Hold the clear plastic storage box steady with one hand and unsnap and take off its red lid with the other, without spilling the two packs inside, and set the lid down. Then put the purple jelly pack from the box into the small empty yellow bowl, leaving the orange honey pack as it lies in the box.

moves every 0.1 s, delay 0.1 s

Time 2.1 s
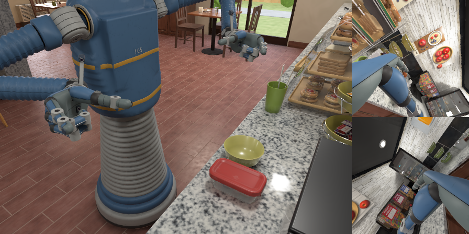C531 R452579385584495446446488417111t527482696i527667697m510570621r482564607e310579448 L571576521453496412412490547110t526518696i527334697m511430620r482435606e568531690

R507500502496497502500t500512502i500482502 L491507505502503499500t500489502i499520503
R515504501492495505500 L483517508504506497500i500518502
R524508500487492508500t500513500 L472528512506509495500t500486500i500513500
R531510499482489511500t500504501i500496501m500500499 L463537514508512493500t500489500i500510500
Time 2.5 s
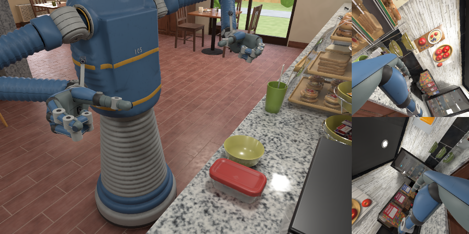C531 R454580385585494448448484416092t527493698i527650700m510570620r482564606e311578447 L568579522451498413413490549091t527508698i526352700m511430620r482435606e568532691

R537512499479487513500t500514502i500485502m500500496r500501496 L455544515509515491500t500490500i500504500
R541513499477485515500t499500500i500499500m500500499r500501500 L451549515510517489500t500488500i500505500
R543515500476484516500t500510500i500493500m500500498r500500498 L448551513510519487500t500497500m500500499
R544515500475484517500t501516500i501486500m501500495r500501496 L447552510511520484500t500489501i501514500m500500496r500500497
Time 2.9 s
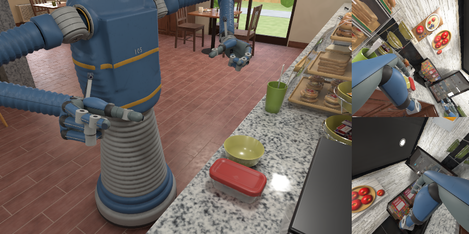C531 R466584385592495461463459417075t526504700i527640701m510570618r482565604e317571439 L555593526439511421421493560074t527495698i527360700m511430620r482435606e568534692

R544514501475484517500t500495499i500505499m500500502r500500502 L446552506510522482500t500497500i500501500m500500499r500500501
R544513501474485518500t500492499i500512499 L445552501510523479500m500500501r500500501
R543512501475485518500i499516499r500499504 L445552496509524476500t499500499
R542511502475486518500t500497499 L445550490509525472500
